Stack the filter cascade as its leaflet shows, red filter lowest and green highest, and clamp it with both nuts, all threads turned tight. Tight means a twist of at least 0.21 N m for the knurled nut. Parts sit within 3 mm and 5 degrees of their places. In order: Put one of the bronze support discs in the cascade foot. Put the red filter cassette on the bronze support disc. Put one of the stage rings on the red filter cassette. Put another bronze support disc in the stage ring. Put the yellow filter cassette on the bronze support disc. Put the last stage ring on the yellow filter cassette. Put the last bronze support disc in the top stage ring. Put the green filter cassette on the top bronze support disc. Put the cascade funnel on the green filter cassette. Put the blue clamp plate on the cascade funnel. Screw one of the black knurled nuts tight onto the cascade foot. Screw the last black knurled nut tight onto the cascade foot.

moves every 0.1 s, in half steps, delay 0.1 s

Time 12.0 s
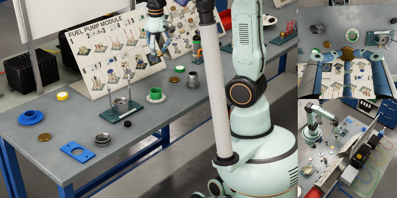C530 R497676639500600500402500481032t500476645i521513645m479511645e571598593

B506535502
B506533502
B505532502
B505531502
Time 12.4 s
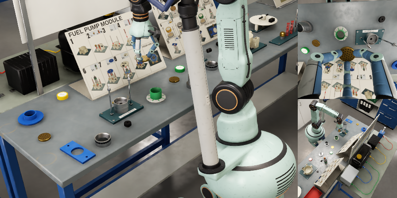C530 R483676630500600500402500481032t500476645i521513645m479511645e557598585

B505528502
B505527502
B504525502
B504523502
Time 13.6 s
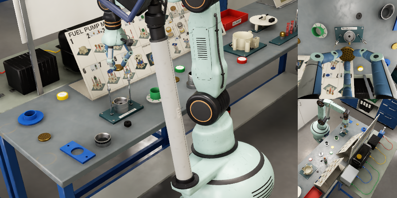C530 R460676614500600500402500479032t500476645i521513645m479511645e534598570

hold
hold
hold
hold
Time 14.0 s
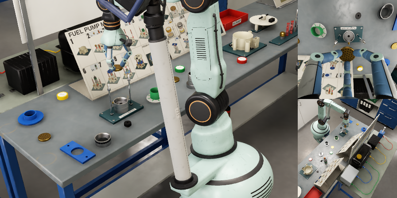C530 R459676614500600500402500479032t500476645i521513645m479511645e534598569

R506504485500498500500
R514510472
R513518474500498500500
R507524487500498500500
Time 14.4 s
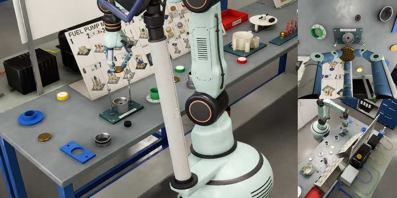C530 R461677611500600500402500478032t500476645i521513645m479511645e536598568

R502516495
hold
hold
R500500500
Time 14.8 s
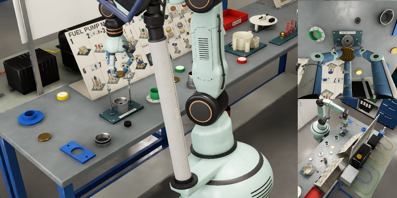C530 R461680609500600500403500477032t500476645i521513645m479511645e537598568

R500504500
R497520499
R496538500500498500500
R496558500
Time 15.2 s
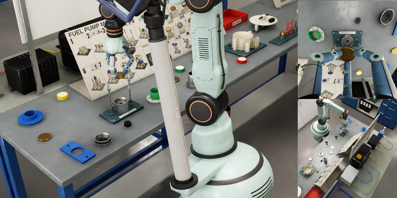C530 R461681609500600500403500477032t500476645i521513645m479511645e536598568

R498570501
R498572501
R500562500
R500548500
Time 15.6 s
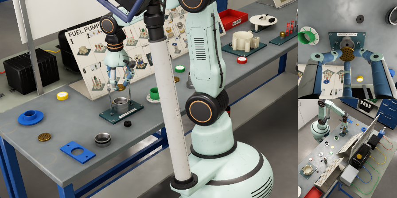C530 R461697609500600500403500477032t500476645i521513645m479511645e531598571

R500534500
R500520500
hold
hold
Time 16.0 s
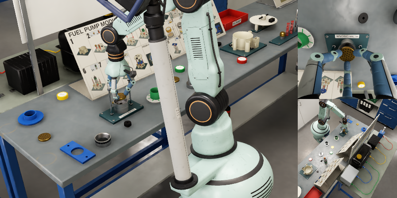C530 R461705609500600500403500477032t500476645i521513645m479511645e528599573

hold
R500508500502500499500
R502518499
R500520500
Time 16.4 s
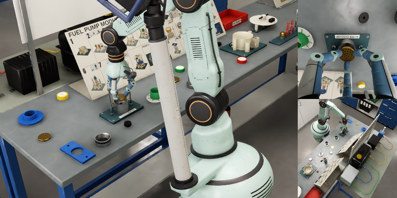C530 R461706609500600501403500477032t500476645i521513645m479511645e528599573

R500516500
R500508500
R500502500
hold
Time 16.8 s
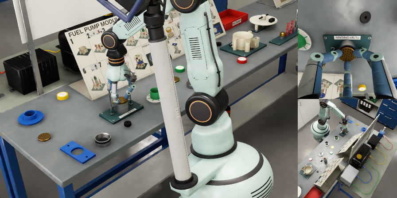C530 R461709609500600501403500477032t500476645i521513645m479511645e526599574

hold
R500500500t500519491i475485485m525486484
Rt500508497i487492494m513493494
Rt500494501i503501500m496503500
Rt500489502i509505502m490506502
Rt500487502i510506502m488508502
Rt500493501m492505501
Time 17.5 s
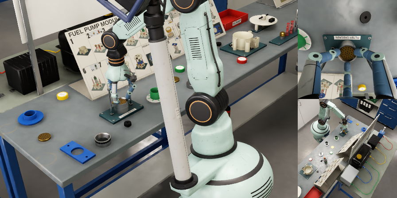C530 R461709609500600501403500477045t500469646i526515646m474514646e526599574

Ri503502500m498502500
hold
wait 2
R500480500t500497500i503502500m497502500
R500456500
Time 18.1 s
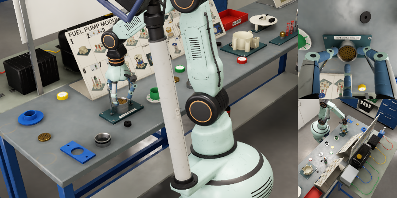C530 R461709609500600501403500477055t500464647i531518646m470518646e526599574

R502434499t500497500
R500420500
R500416500m499500500
R502422499
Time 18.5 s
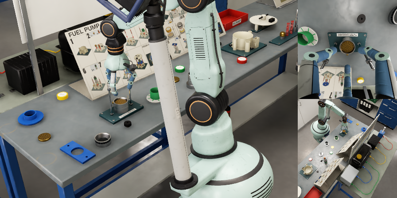C530 R461698609500600501403500477061t500461647i533520646m467519646e532598571

R507436505
R520452514
R540464530
R561476544
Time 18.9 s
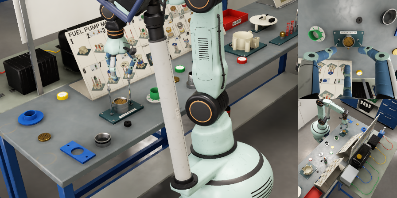C530 R463681610500600501403500477062t500461647i534520646m466519646e537598568

R574486555
R582492560
R584496560
R585498562
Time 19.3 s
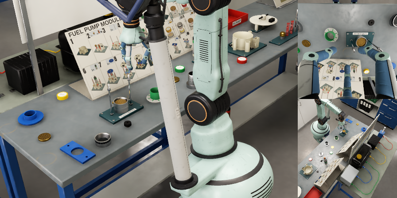C530 R479677622499600500403499477062t500461647i534520646m466519646e540597560

R586500564
R586500564
R587502566
R587502566
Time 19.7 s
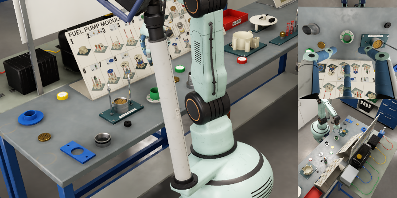C530 R495677633499600500403499477062t500461647i534520646m466519646e534597557

R586502564
R587502566
R585500565
R587502566
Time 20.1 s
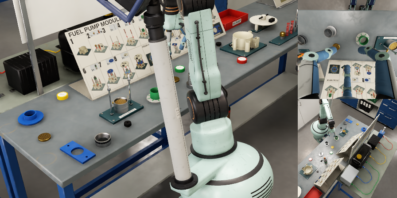C530 R517677649499600500403499477062t500461647i534520646m466519646e528598563

R590502566
R587502566
R587502566
R587502566
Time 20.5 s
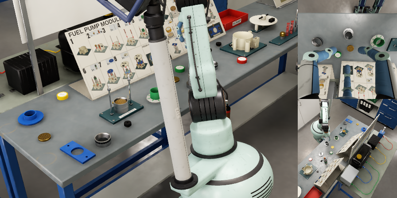C530 R536677663499600500403499477062t500461647i534520646m466519646e527600577

R587502566501500497500
R587502566
R588502567
R587502566
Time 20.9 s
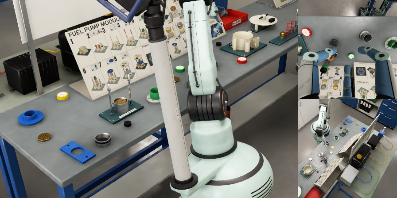C530 R556677677499600500403499477062t500461647i534520646m466519646e532604593

R586502564
R587504566
R585512565
R584522563
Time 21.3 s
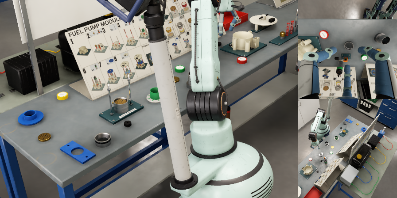C530 R575677691500600500403499477062t500461647i534520646m466519646e543611609

R579538559
R569556553
R557574544
R542588534
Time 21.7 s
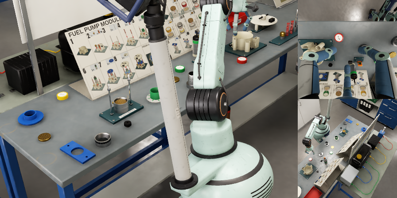C530 R593685703500600499403499477062t500461647i534520646m466519646e555624624

R528586521
R515576510
R505560504
R501540502
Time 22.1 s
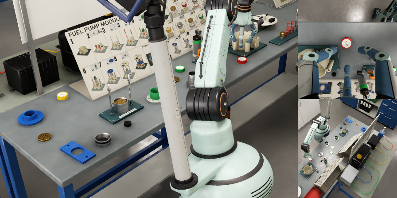C530 R599701708500600499403500477062t500461647i534520646m466519646e560632630

R500520500
R500506500
hold
hold
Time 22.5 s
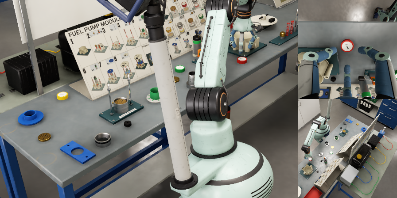C530 R600709708500600500403500477062t500461647i534520646m466519646e560633631

R502518499
R503538496
R504550495
R505550497
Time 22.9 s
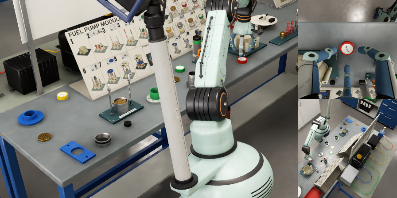C530 R600714708500600500403500477062t500461647i534520646m466519646e560634631

R502542499
R500532500
R500518500
hold
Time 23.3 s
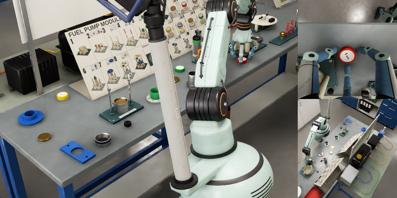C530 R601723707500600500403500477062t500461647i534520646m466519646e561636633

hold
Rt500506500i495497500m505497500
Rt500512500i490494500m510494500
Rt500512500i490494500m510494500
Rt500503499i497498499m504498499
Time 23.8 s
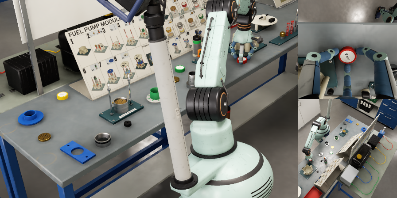C530 R601723708500600500403500477052t500467647i530517646m470517646e561636633

Rt500505498i493496497m507496497
Rt500509497i488493496m511494496
R500496500i489494496
R500480500
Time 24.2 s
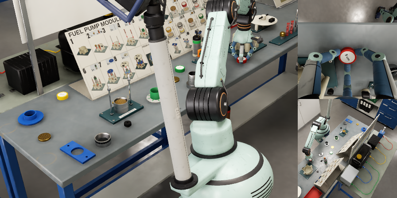C530 R601723707500600500403500477042t500472646i526515646m475514646e561636633

R500458500
R499434498
R498418497
R493404495
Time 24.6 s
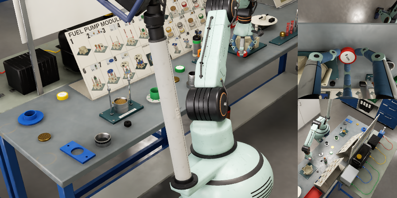C530 R601711707500600500403500477042t500472646i525515646m475514646e560634631

R488400491
R476400481
R464406472
R447422463
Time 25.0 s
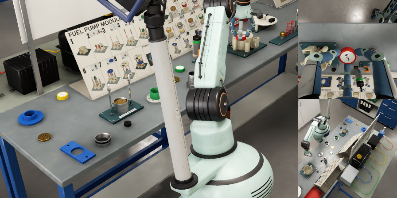C530 R597690704500600500403500477042t500472646i525515646m475514646e558627626

R435436454
R426454445
R417470439
R415486438
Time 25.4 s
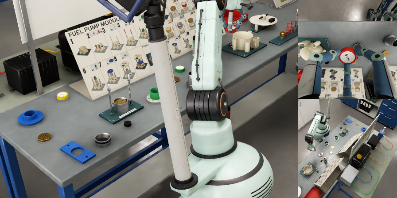C530 R584678696500600501403501477042t500472646i525515646m475514646e548615615

R415496438
R414500436
R415500438
R414500436
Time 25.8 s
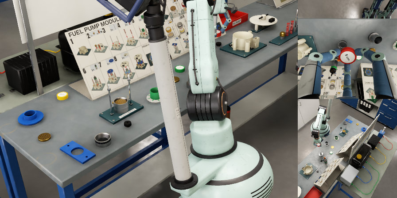C530 R562676680501600501403501477042t500472646i525515646m475514646e536606599

R415500438
R414500436
R412500437
R416500440
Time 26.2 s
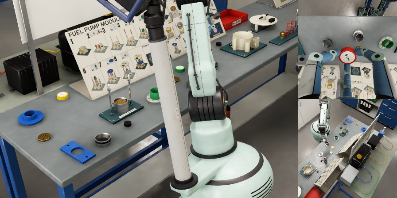C530 R543676666501600501403501477042t500472646i525515646m475514646e528601582

R415500438
R415500438
R413500439
R414500441
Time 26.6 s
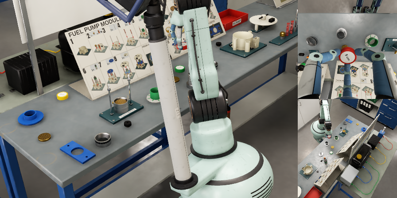C530 R524676653501600501403501477042t500472646i525515646m475514646e527598567

R416500440
R415498438
R412498437
R413500439
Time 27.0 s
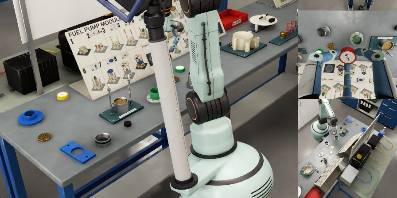C530 R505676639501600501403502477042t500472646i525515646m475514646e532598558

R413500439
R413500439
R413500439
R411502440497500502500
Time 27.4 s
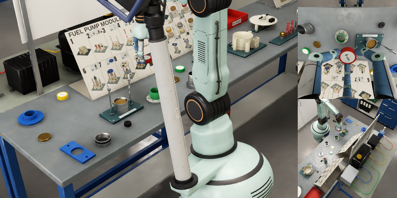C530 R485676626501600501403502477042t500472646i525515646m475514646e539597557

R412506442
R418514445
R428520449
R448528465
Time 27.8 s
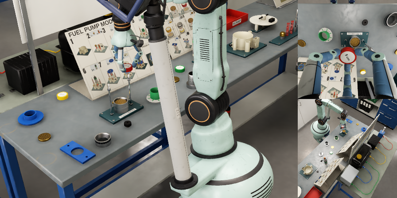C530 R467678613502600501403502477042t500472646i525515646m475514646e539597565

R466540480
R484558493
R494572497499500503500
R498576501
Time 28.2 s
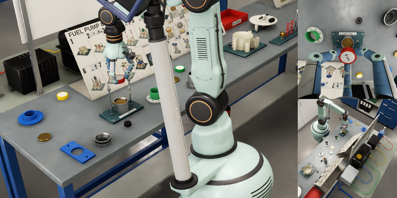C530 R461689609501600500403501477042t500472646i525515646m475514646e535598569

R500572500
R500556500
R500540500
R500522500
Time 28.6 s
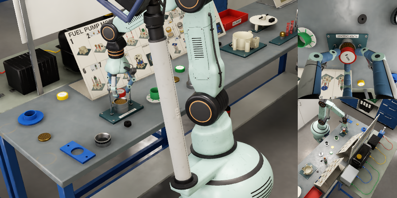C530 R461703609500600500403500477042t500472646i525515646m475514646e530599572

hold
hold
hold
R501510502
R501520502
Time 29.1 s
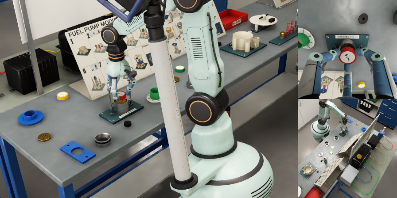C530 R461705609500600500403500477042t500472646i525515646m475514646e529599573

R501520502
R500516500
hold
R500502500
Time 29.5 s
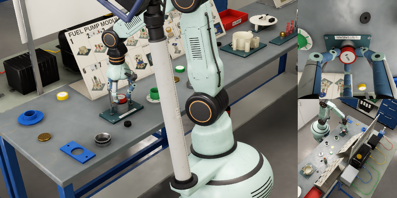C530 R461709609500600500403500477042t500472646i525515646m475514646e527599574

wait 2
Rt500504499i495497499m505497499
Rt500501500i499500500m501500500
Rt500498500i502501500m498501500
Rt500496500i503502500m497502500
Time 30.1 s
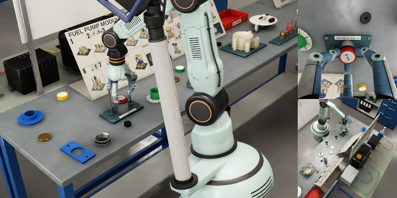C530 R461709609500600500403500477043t500471647i526515646m474515647e527599574

Rt500489500i509505500m491505500
Rt500486500i511506500m489507500
Rm491505500
hold
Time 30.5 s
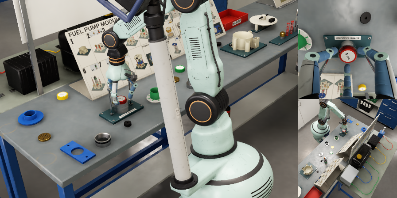C530 R461709609500600500403500477062t500461647i534520647m466519647e527599574

hold
hold
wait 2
R500490500
R500470500
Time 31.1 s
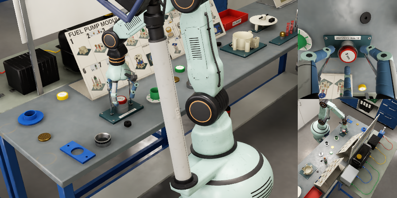C530 R461709609500600500403500477073t500456647i538522646m462522647e527599574

R500448500
R500428500
R500416500
R502416499
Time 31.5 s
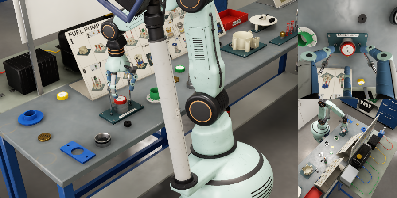C530 R461698609500600500403500477073t500456647i538522646m462522647e531598571

R499428494
R495444482
R488458463500498500500
R481470437500496500500
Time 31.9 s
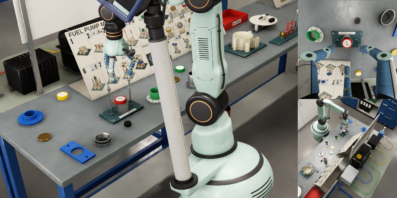C530 R461683608500600500403500477073t500456647i538522646m462522647e537598568

R474482418499494498500
R469488405497492499500
R467498401498492501500
R469510400498492501500
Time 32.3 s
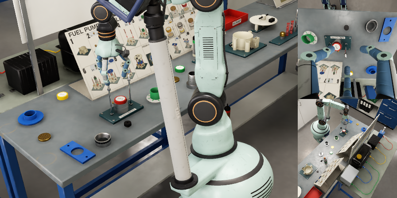C530 R455677590500600501404500472073t500456647i538522646m462522647e539598571

R471528404497492499500
R472548413497490499500
R478568428498490501500
R483584445498492501500
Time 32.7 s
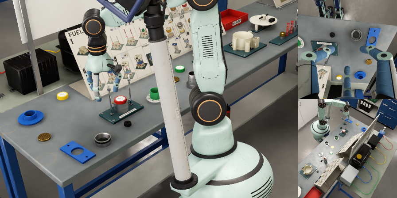C530 R449682570501600501406501466073t500455647i538522646m462522647e534598574

R489588465497494502500
R494584481497496502500
R497568490498496501500
R500552496
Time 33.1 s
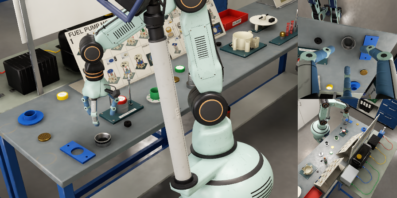C530 R446701561500600500408500462073t500455647i538522646m462522647e524599573

R500532500
R500512500
hold
hold
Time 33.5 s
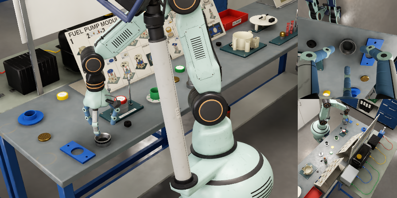C530 R446708560500600500408500461073t500455647i538522646m462522647e520600573

hold
R502518499
R503538496
R503550496
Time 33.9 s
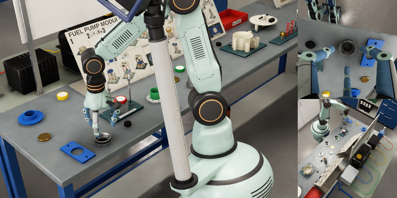C530 R446711560500600500408500461073t500455647i538522646m462522647e520600573

R502552499
R502544499
R500530500
R500516500
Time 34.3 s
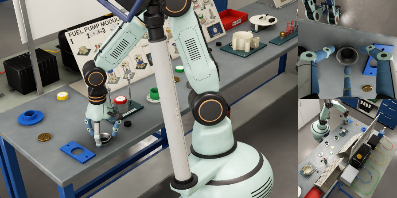C530 R446721559500600500408500461073t500455647i538522646m462522647e513602572

R500506500
hold
hold
Rt500506500i495497500m505497500
Rt500512500i490494500m510494500
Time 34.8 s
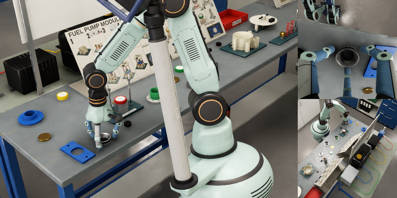C530 R446722559500600500408500461073t500455647i538522646m462522647e512602572

Rt500512500i490494500m510494500
Rt500502499i497498499m504498499
Rt500504498i494496498m506497498
Rt500508498i489494497m510494497
R500496500t500509498m510494497
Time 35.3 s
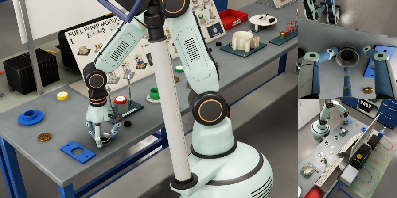C530 R446722559500600500408500461054t500465646i531517646m470517646e512602572

R500480500
R500460500
R500438500i491494497
R501418502
